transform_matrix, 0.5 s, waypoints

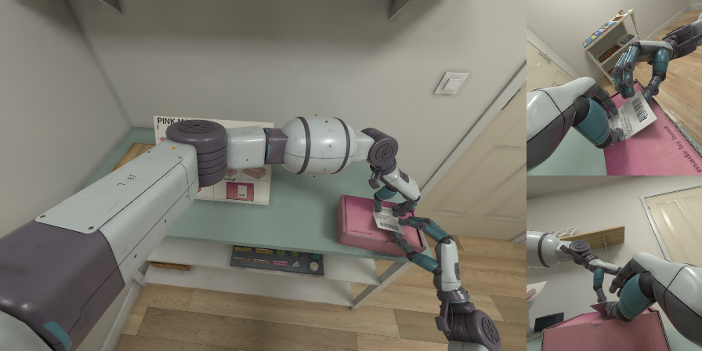R 533 -360 910, 77 60 -22, 51 -36 78, 20, tips 21 37 153, 30 77 154, 6 78 154. L 615 -348 892, 0 0 -100, 11 99 0, 32, tips 23 -33 153, 30 -85 154, 6 -85 154. Base. Head 6 47. Camera 171 9 1483, 68 7 -73, 10 -99 0
right matrix: -0.388 0.506 0.770 0.533 0.713 -0.364 0.599 -0.360 0.583 0.782 -0.220 0.910; gripper: 0.020; thumb: 0.021 0.037 0.153; index: 0.030 0.077 0.154; middle: 0.006 0.078 0.154
left matrix: -0.993 0.114 0.005 0.615 0.114 0.993 -0.001 -0.348 -0.005 0.000 -1.000 0.892; gripper: 0.032; thumb: 0.023 -0.033 0.153; index: 0.030 -0.085 0.154; middle: 0.006 -0.085 0.154
base: 0.000 0.000 0.000
head: 0.101 0.818

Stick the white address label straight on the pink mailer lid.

right matrix: -0.389 0.508 0.768 0.528 0.711 -0.365 0.601 -0.361 0.586 0.780 -0.219 0.911; gripper: 0.018; thumb: 0.025 0.040 0.153
left matrix: -0.994 0.112 0.004 0.617 0.112 0.994 0.001 -0.347 -0.004 0.001 -1.000 0.885; gripper: 0.036; thumb: 0.021 -0.031 0.153; middle: 0.006 -0.086 0.154
